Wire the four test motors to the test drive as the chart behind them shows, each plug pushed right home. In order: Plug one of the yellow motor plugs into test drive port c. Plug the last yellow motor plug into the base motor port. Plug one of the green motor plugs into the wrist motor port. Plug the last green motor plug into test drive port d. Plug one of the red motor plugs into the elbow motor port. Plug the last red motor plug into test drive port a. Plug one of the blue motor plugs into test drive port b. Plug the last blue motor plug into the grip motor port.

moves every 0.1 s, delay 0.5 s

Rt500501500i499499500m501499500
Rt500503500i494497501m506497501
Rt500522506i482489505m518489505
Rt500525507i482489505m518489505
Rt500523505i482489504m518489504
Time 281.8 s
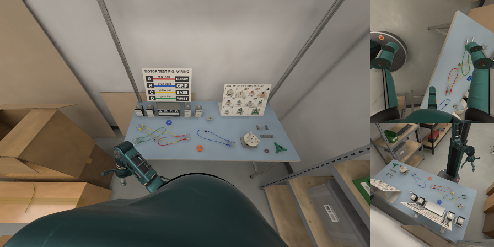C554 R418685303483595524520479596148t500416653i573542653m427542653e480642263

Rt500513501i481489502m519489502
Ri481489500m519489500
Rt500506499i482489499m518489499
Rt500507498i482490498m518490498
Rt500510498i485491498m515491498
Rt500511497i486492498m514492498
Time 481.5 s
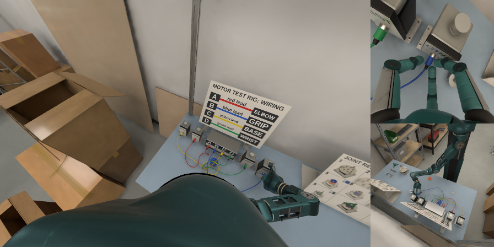C554 R615691293525585546588500453024t500471652i515509652m487508651e551633249

R479474468508512488500
R484481474505507493500
R489487479503503497500
R495493488
R499498496500501499500
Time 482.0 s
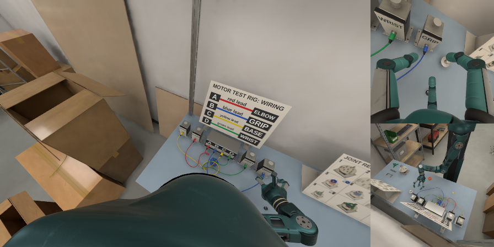C554 R607672280550570552575496434069t500458652i537521652m462522652e527645242

R500500500
hold
hold
hold
hold
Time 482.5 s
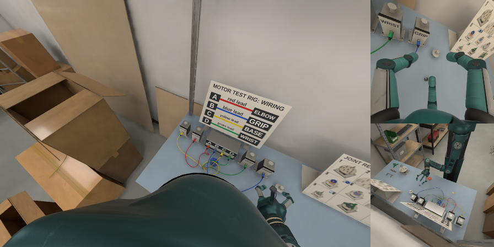C554 R600663267563559551566494425068t500458652i537521652m463521653e515647240

hold
hold
hold
hold
hold
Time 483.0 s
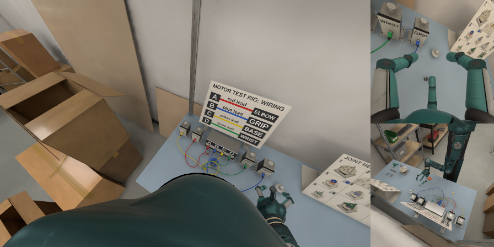C554 R600663267564558550566493425068t500458652i537521652m463521653e514647240

hold
hold
hold
hold
hold
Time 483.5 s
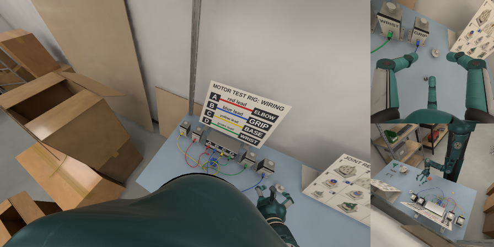C554 R600663267564558550566493425068t500458652i537521652m463521653e514647240

hold
hold
hold
hold
hold
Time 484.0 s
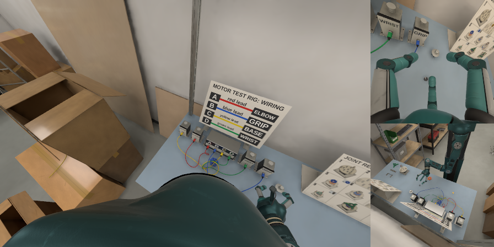C554 R600663267564558550566493425068t500458652i537521652m463521653e514647240

done
